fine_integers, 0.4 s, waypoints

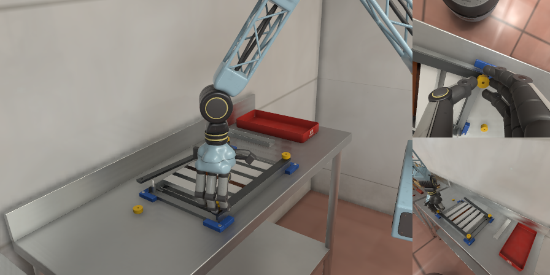R 605 177 69, 0 3 -100, -12 99 3, 22, tips 0 -20 175, 30 12 176, 0 26 179, -30 13 176. Camera 169 1003 665, 45 -80 -40, -88 -47 -5
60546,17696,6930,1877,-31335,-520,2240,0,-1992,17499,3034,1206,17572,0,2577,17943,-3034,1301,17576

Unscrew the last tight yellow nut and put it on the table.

60769,17911,7025,14660,-27516,-461,757,0,-1075,17190,3034,1193,17576,0,971,17488,-3034,1286,17580
